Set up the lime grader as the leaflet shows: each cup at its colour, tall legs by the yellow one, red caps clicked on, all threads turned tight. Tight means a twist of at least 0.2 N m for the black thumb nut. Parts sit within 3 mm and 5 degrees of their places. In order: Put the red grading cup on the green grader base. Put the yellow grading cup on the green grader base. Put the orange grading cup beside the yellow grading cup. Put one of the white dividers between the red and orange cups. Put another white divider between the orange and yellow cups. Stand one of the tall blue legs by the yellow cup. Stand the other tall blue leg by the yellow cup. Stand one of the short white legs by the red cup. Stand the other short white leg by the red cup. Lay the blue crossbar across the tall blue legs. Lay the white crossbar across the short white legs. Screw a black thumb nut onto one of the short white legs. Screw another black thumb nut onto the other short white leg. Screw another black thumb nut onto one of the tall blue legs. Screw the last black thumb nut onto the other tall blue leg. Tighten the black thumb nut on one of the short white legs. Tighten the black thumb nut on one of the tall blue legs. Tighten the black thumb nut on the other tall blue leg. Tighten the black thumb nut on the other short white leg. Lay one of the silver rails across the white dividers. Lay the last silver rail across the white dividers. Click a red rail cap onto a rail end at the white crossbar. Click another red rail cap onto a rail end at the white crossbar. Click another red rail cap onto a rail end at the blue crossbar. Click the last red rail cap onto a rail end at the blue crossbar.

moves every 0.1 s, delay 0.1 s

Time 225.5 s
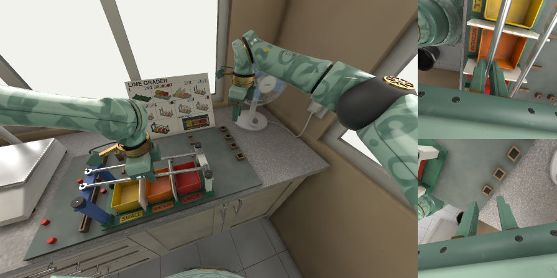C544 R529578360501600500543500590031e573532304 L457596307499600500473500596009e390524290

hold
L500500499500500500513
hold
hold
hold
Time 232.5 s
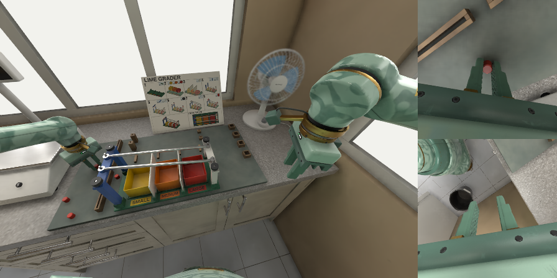C544 R554578301501600500520499598031e621537278 L377630339499600500447500415015e374542274

hold
hold
hold
L500490500
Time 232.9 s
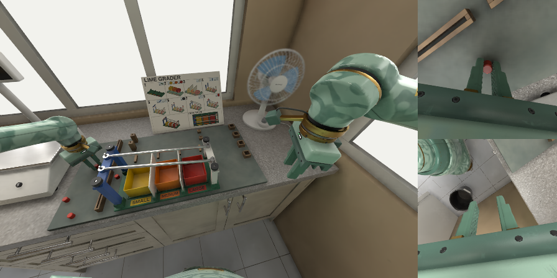C544 R554578301501600500520499598031e621537278 L377629339499600500447499415015e374542274

L500477500
L500460499e495482492
L500446499e494479488
L500438500e494480489
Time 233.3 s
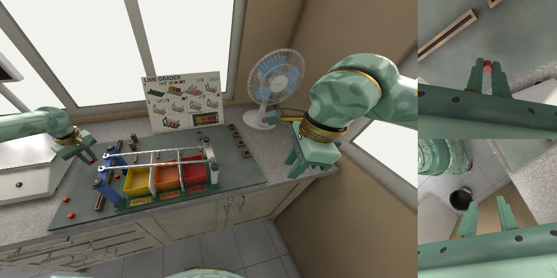C544 R554578301501600500520500598031e621537278 L377617339499600501447500415015e373539272

L500435500
L501434500
L505437499499501501500
L517451499499505501500
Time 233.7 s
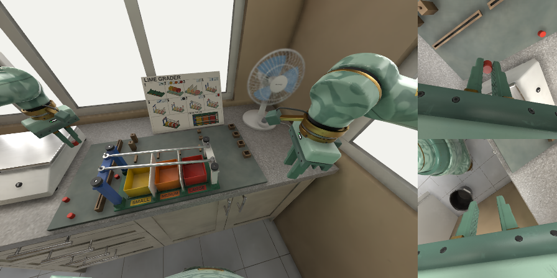C544 R554578301501600500520500598031e621537278 L377590339500600501447500415015e371530267

L532467501499508500500
R501500500 L548485501499512500500
L560499501499515500500
L565507500499516500500e514489519
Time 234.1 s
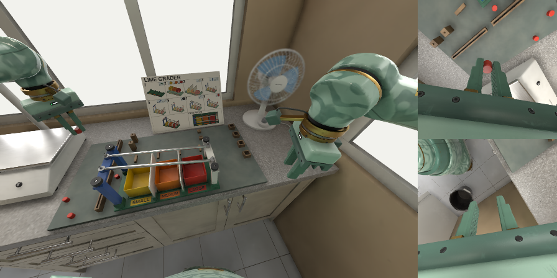C544 R555578301501600500520500598031e621537278 L392579339498600500436499423015e373525269

L567507501500516499500e517491523
L566507501500516499500e520492525
L566508500500516499500
L566507501500516499500
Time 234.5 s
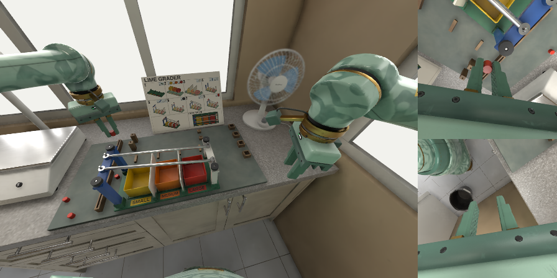C544 R555579301501600500520499598031e621537278 L420582340498600500420498440015e380521279

L568508501500516499500
L567508501500516499500
L566508500500517499500
L567507500500517498500
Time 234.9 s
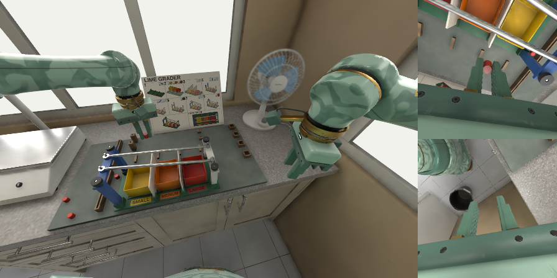C544 R555579301501600500520499598031e621537277 L448585341498600500408498461015e394519292

L567507501500516499500
L567507501501516499500
L566508501501516499500
L563507501500516499500
